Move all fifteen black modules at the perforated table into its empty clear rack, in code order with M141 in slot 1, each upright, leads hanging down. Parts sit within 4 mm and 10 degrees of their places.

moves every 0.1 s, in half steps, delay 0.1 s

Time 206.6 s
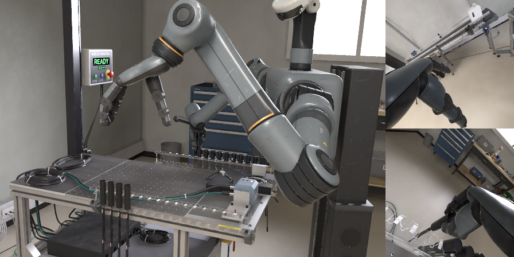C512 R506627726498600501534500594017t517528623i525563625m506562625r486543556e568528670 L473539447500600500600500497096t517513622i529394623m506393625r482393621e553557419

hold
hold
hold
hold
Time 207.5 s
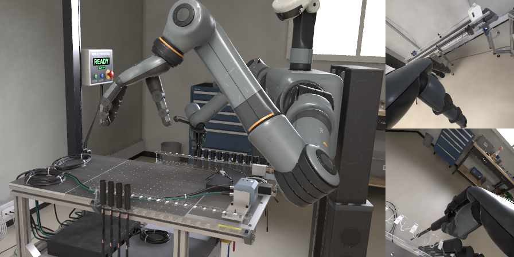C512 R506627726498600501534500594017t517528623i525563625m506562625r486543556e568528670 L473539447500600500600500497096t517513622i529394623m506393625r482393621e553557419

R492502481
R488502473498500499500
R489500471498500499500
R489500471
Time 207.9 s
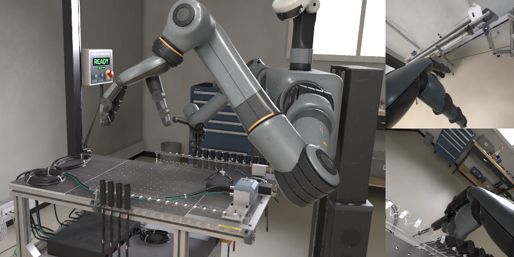C512 R505627722499600499534501594017t517528623i525563625m506562625r486543556e568528670 L473539447500600500600500497096t517513622i529394623m506393625r482393621e553557419

R489500474
R493504482
R497506490
R500504497
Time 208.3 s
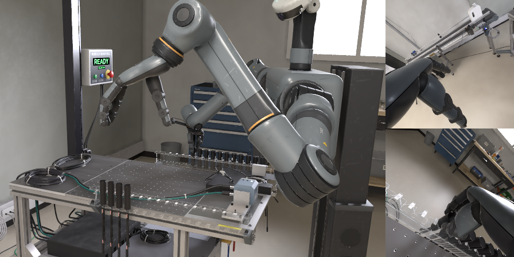C512 R503628717499600499534501594017t517528623i525563625m506562625r486543556e567529670 L473539447500600500600500497096t517513622i529394623m506393625r482393621e553557419

hold
R500500500
hold
hold
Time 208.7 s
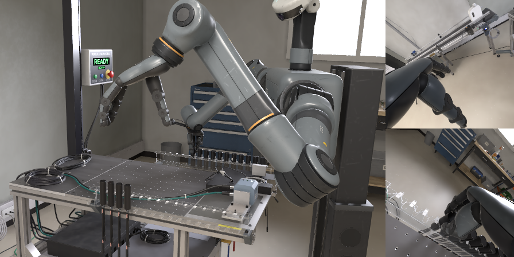C512 R503629717499600499534501594017t517528623i525563625m506562625r486543556e567529670 L473539447500600500600500497096t517513622i529394623m506393625r482393621e553557419

hold
hold
hold
Rt502516496i499492498m500492497
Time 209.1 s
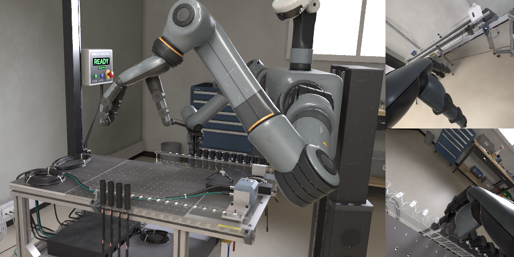C512 R503629717499600499534501594017t517528623i525563625m506562625r486543556e567529670 L473539447500600500600500497096t517513622i529394623m506393625r482393621e553557419

R500500500500502500500t500505499i500498499m500498499
Rt500499500i500501500m500501500
R500496500500500500500t500499500i500501500m500501500
R500484500500498500500t500499500i500502500m500502500
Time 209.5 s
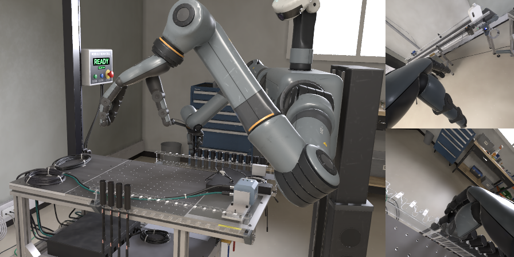C512 R503628717499600499535501594021t517526624i525564625m506563625r486543556e567529670 L473539447500600500600500497096t517513622i529394623m506393625r482393621e553557419

R500468497t500498500i500502500m500502500
R496444492497496498500t500495500i501506500m500508500r500499502
R490430480491488496500t500490500i501511500m500512500r500499505
R474438455477468490500t500486500i501515500m500515500r500499505
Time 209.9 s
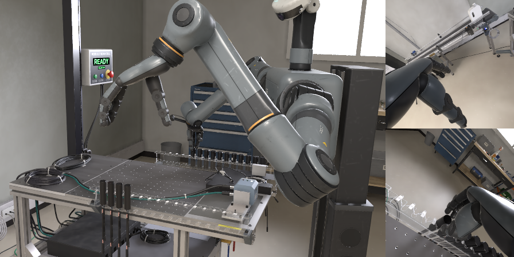C512 R502618715500600496530503595034t517521624i526571625m506572625r487542559e570522669 L473539447500600500600500497096t517513622i529394623m506393625r482393621e553557419

R457458427465450483500i501512500m500511500r500499505
R448470413461442482500r500499505
R448472407462440484500t500498500r500499504
R448474407464438488500r500499503
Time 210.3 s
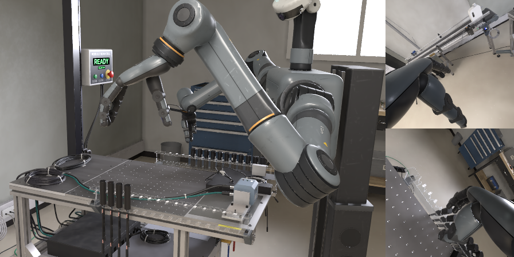C512 R494610699515596477497524597055t517510624i527583625m506582625r487541564e569519668 L473539447500600500600500497096t517513622i529394623m506393625r482393621e553557419

R450478404466436489500
R450482401467434490500r500500501
R448486400470432493500
R448488397472432497500e458524498
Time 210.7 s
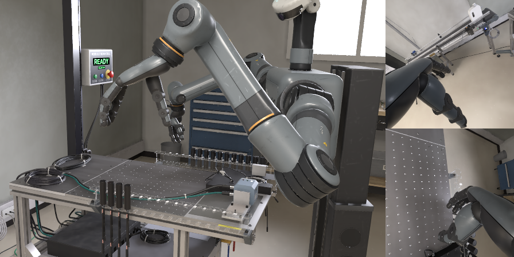C512 R483605678537587468456547577056t517510624i527583625m506583625r487540567e563524669 L473538447500600500600500497096t517513622i529394623m506393625r482393621e553557419

R449492396474432498500
R450494394476432502500
R451498392476430505500
R454502392478430509500
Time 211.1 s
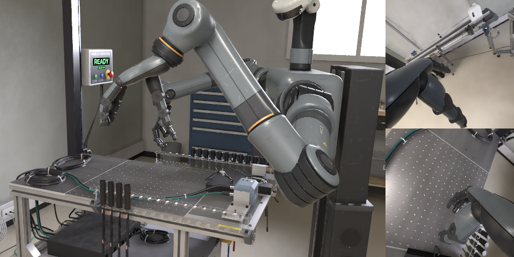C512 R473603655552582477426557536056t517510624i527583625m506583625r487540567e553531668 L473539447500600500600500497096t517513622i529394623m506393625r482393621e553557419

R456504393480432513500
R456508393481432515500
R457512394481432518500
R462516395482434524500e457532480
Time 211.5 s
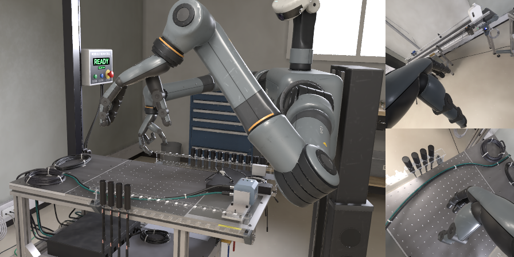C512 R463604632552585494415551484056t517510624i527583625m506583625r487540567e543539664 L473539447500600500600500497096t517513622i529394623m506393625r482393621e553557419

R463518396482436527500e465526480
R465520398483436529500e464532478
R467524399483436532500
R467528402482438534500
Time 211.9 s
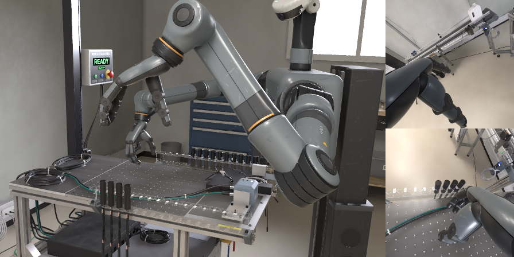C512 R454609609533594505426529439056t517510624i527583625m506583625r487540567e535546659 L473539447500600500600500497096t517513622i529394623m506393625r482393621e553557419

R469530409483442535500
R474528419486450532500
R480526434487458527500
R486520452489470521500
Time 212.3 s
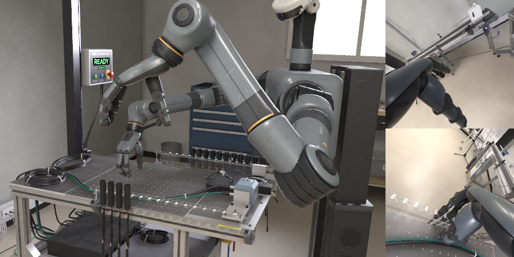C512 R447615590508600503454506412056t517510624i527583625m506583625r487540567e530555653 L473539447500600500600500497096t517513622i529394623m506393625r482393621e553557419

R490512470493482515500
R495506486497492508500
hold
R502500501
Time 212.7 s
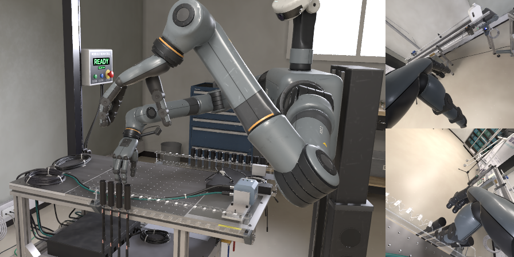C512 R444617584498600499465499407056t517510624i527583625m506583625r487540567e529558651 L473539447500600500600500497096t517513622i529394623m506393625r482393621e553557419

R502500501500500500500
Rt500502500i500498500m500497500
R500510500t500508500i499492500m500491500
R501522498t500511500i499489500m500487500
R501534498t500511500i499488500m500487500
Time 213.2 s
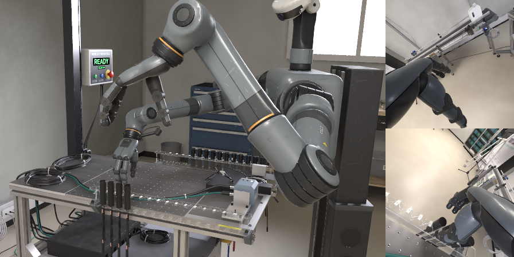C512 R445619584498600499465499406046t517515624i526578625m506576625r487540567e529559651 L473539447500600500600500497096t517513622i529394623m506393625r482393621e553557419

R501540498t500511500i499487500m500487500
R501536498t500511500i499489500m500494500
R502528501t500510499m500495499
R502514501t501504499i500497499m500496498
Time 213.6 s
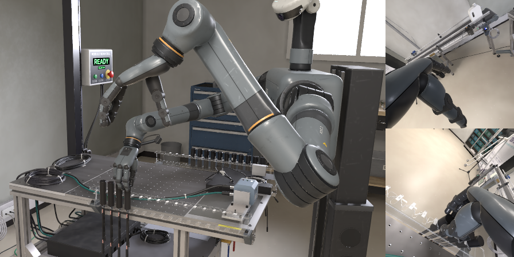C512 R445627584498600499464498407020t516527624i525564625m506564625r487540567e529562649 L473539447500600500600500497096t517513622i529394623m506393625r482393621e553557419

R501506498t502514495i499492497m500490496r500500498
R497500490t503525491i499487495m500486494r500500497
R492494481t503528490i499486495m500486494r500500497
R489490474t504530488i499484494m500485493r500500497
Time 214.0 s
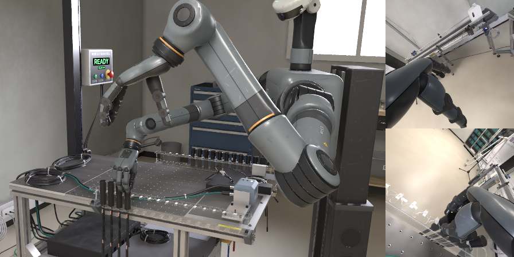C512 R444627583498600499465499407017t517528623i525563624m506562624r487540564e528563648 L473539447500600500600500497096t517513622i529394623m506393625r482393621e553557419

R489490471t504529489r500500497
R489494471i499485495r500500497e484496485
R489494474t503527490m500485494r500500497
R491496473t503526491i499486495m500486494r500500497
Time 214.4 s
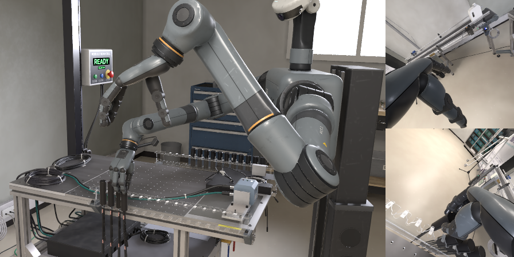C512 R442626577498600499464499407017t516529623i525563625m506562624r487540561e524562645 L473538447500600500600500497096t517513622i529394623m506393625r482393621e553557419

R491498476t503524492
R494498485t503522493i499487496m500487495r500501498
Rt503521493i499488496m500488495
Rt502520493i499489496m500489495r500501499
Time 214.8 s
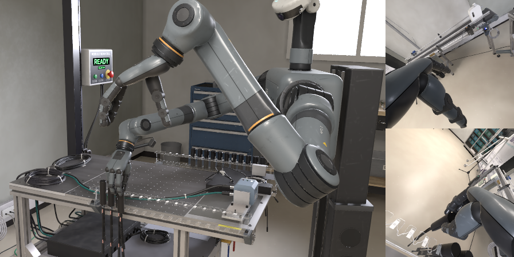C512 R440625573499600499465499406017t516528623i525562625m506562625r487541558e522563643 L473539447500600500600500497096t517513622i529394623m506393625r482393621e553557419

Rt502519494r500501499
Ri499490497m500490496r500501499
Rt502522493i499489496m500489495r500501499
Rt503523492i499488496m500488495
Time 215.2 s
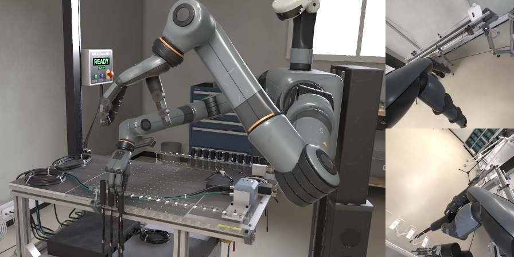C512 R440625573498600499465498407018t516528623i525562625m506561625r487542557e522563643 L473539447500600500600500497096t517513622i529394623m506393625r482393621e553557419

hold
hold
hold
hold
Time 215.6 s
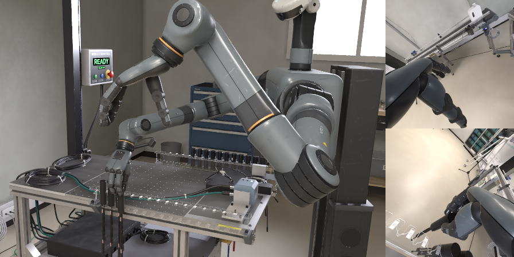C512 R440625573498600499465498407017t517528623i525562625m506561625r486543556e522563643 L473539447500600500600500497096t517513622i529394623m506393625r482393621e553557419

hold
hold
hold
R500486497499500502500
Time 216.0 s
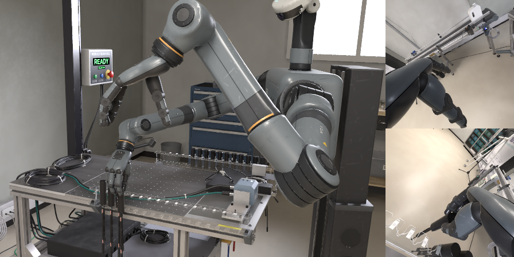C512 R440625573498600499465498407017t517528623i525562625m506561625r486543556e522563643 L473539447500600500600500497096t517513622i529394623m506393625r482393621e553557419

R499468494499502502500
R497442490499506504500
R496420489499510504500
R499402492499514502500
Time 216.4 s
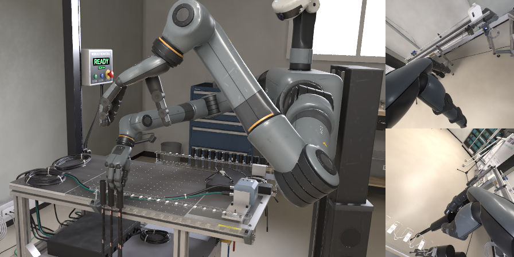C512 R440616571496600498462497408017t517528623i525562625m506561625r486543556e523559645 L473539447500600500600500497096t517513622i529394623m506393625r482393621e553557419

R501394496500516500500e500454520
R502390501500518500500
R500388503500520500500
R502390501498520499500
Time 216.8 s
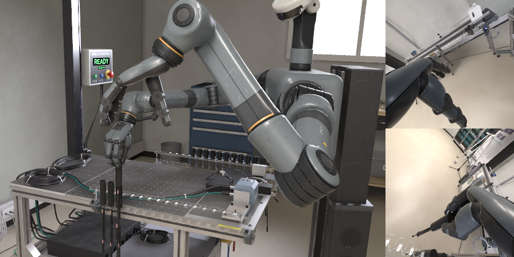C512 R440593571495600498450496413017t517528623i525562625m506561625r486543556e523549649 L473539447500600500600500497096t517513622i529394623m506393625r482393621e553557419

R502388501498520499500
R502390501501520498500
R502390501501520498500e493452500
R504388505500520500500e498446503
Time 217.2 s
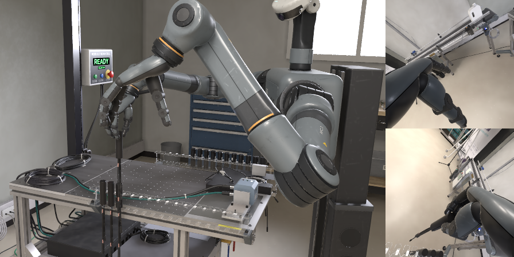C512 R441566571496600498436496423017t517528623i525562625m506561625r486543556e522540650 L473539447500600500600500497096t517513622i529394623m506393625r482393621e553556419

R506394515500522500500
R513398533500528500500
R517402551500532500500
R523424568500534500500
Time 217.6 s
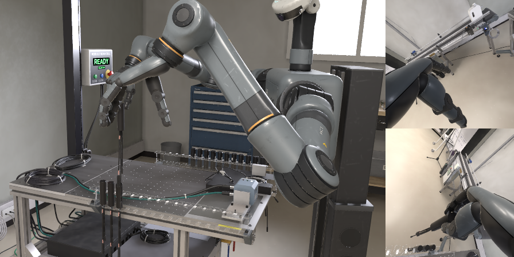C512 R443544578495600499422496437017t517528623i525562625m506561625r486543556e525530653 L473539446500600500600500497096t517513622i529394623m506393625r482393621e553557419

R528442585498538499500
R530464596500538497500
R532480603501536498500
R531492604500534500500t502522493
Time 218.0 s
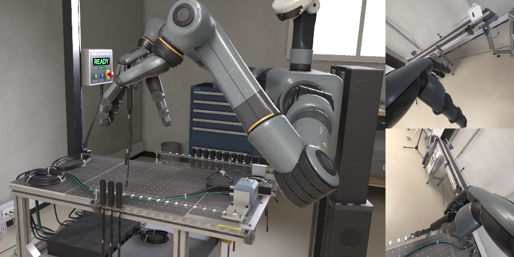C512 R449535595496600499409496459017t517528623i525562625m506561625r486543556e539524661 L473539447500600500600500497096t517513622i529394623m506393625r482393621e553557419

R528500605498532499500e587470531
R524500607500532497500e584464522
R520500609501534498500
R515502609501534498500
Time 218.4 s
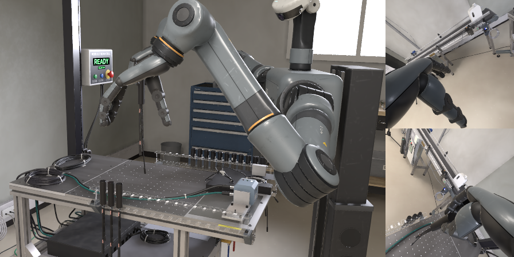C512 R455535618496600499402496483017t516528623i525562625m506561625r486543556e557517666 L473539447500600500600500497096t517513622i529394623m506393625r482393621e553557419

R510500608501534498500
R512500610500534500500
R515502609500534500500
R519500610501534498500
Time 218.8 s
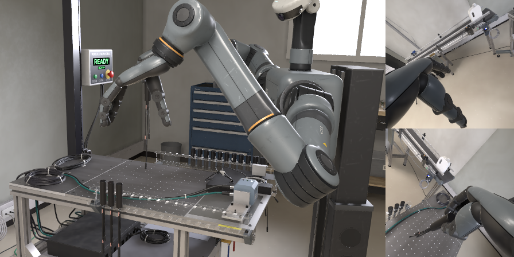C512 R457535642497600500400497508017t516528623i525562625m506561625r486543556e569510666 L473539447500600500600500497096t517513622i529394623m506393625r482393621e553557419

R523500608501534498500
R527500606500534500500
R531500604500534500500
R537498604500536500500
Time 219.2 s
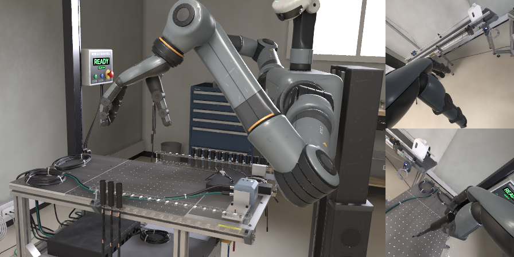C512 R462536666497600500406498533017t516528623i525562625m506561625r486543556e577505663 L473539447500600500600500497096t517513622i529394623m506393625r482393621e553557419

R541500602501536498500
R545498600501534498500
R549500598501534498500
R553498596500534500500
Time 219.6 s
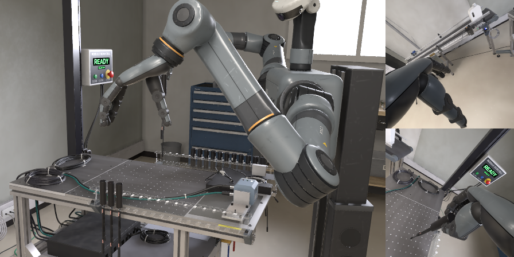C512 R472536688498600500418498557017t516528623i525562625m506561625r486543556e583500660 L473539447500600500600500497096t517513622i529394623m506393625r482393621e553557419

R555498593500534500500
R561498592501534498500
R562500590501534498500
R560508589501534498500
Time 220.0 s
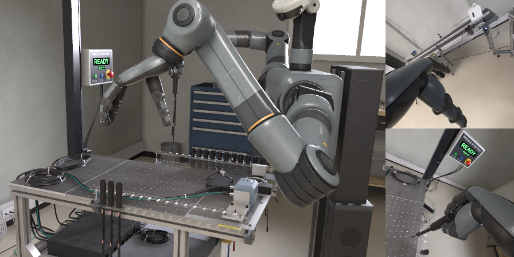C512 R486536711498600500437499578017t516528623i525562625m506561625r486543556e586498658 L473539447500600500600500497096t517513622i529394623m506393625r482393621e553557419

R557516587501536498500
R550532576501538498500
R543548566501538498500
R532568550501538498500
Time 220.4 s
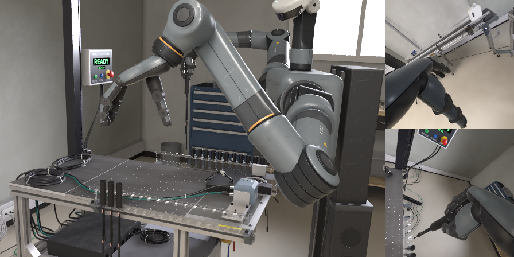C512 R496541727499600500458500591017t516528623i525562625m506561625r486543556e585497658 L473538447500600500600500497096t517513622i529394623m506393625r482393621e553557419

R523584535501538498500
R514598521501536498500
R506604509501532498500
R500608500500532500500
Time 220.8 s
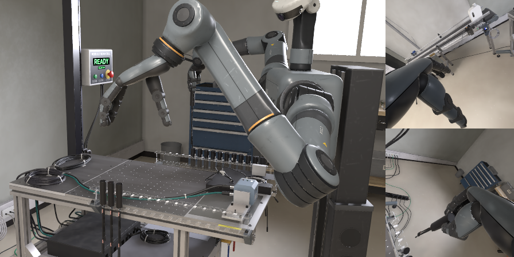C512 R500560734500600499484501599017t516528623i525562625m506561625r486543556e581501661 L473539447500600500600500497096t517513622i529394623m506393625r482393621e553557419

R498610496500530500500
R498608496503530500500
R498610496503530500500
R498608496500530500500
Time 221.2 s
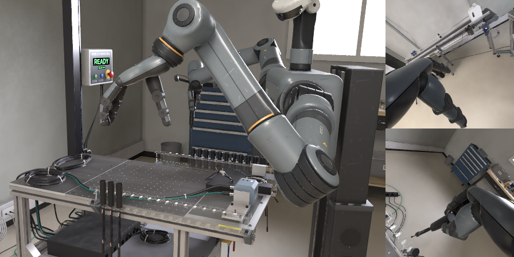C512 R500585733500600499508501600017t516528623i525562625m506561625r486543556e574511666 L473539447500600500600500497096t517513622i529394623m506393625r482393621e553557419

R498610496500530500500
R496608495501526498500
R496608492501524498500
R496598489500516500500e465562506
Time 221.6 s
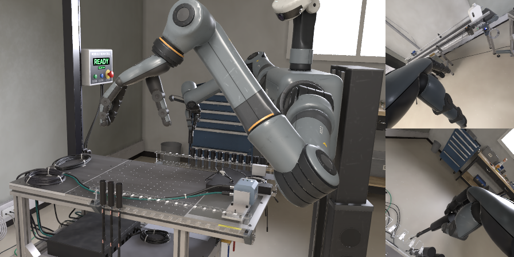C512 R499609732500600498529501596017t516528623i525562625m506561625r486543556e567527670 L473539447500600500600500497096t517513622i529394623m506393625r482393621e553557419

R496584489500508500500e472546501
R497560490502502501500e484536501
R499542492e493524500
R501518496
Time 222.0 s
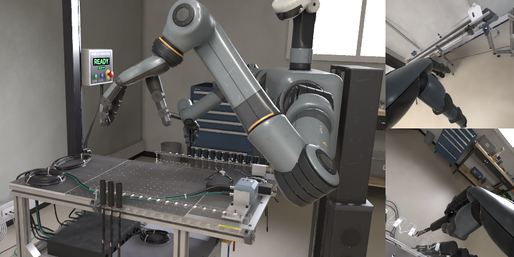C512 R498626730500600498534501594017t516528623i525562625m506561625r486543556e562535670 L473539447500600500600500497096t517513622i529394623m506393625r482393621e553557419

R500504497
hold
hold
hold
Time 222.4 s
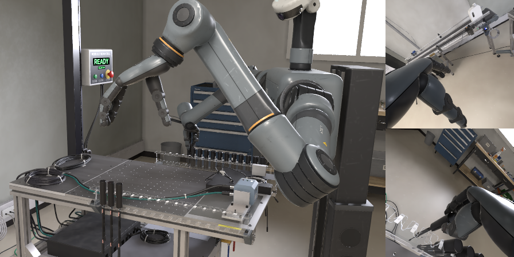C512 R498627730500600499534501594017t516528623i525562625m506561625r486543556e562535670 L473539447500600500600500497096t517513622i529394623m506393625r482393621e553557419

hold
R502498501
hold
hold
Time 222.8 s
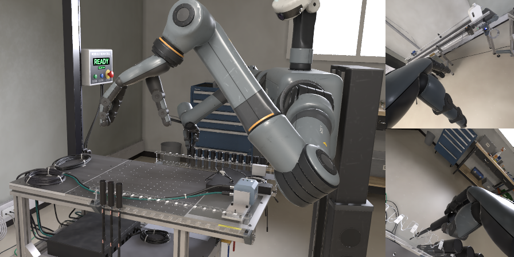C512 R498627730500600499534501594017t516528623i525562625m506561625r486543556e562535670 L473539447500600500600500497096t517513622i529394623m506393625r482393621e553557419

hold
hold
hold
hold
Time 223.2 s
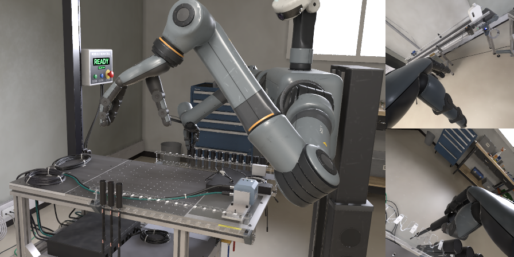C512 R498627730500600499534501594017t516528623i525562625m506561625r486543556e562535670 L473539447500600500600500497096t517513622i529394623m506393625r482393621e553557419

R496498489501500498500
R493498480
R488500473500500497500
R489500471
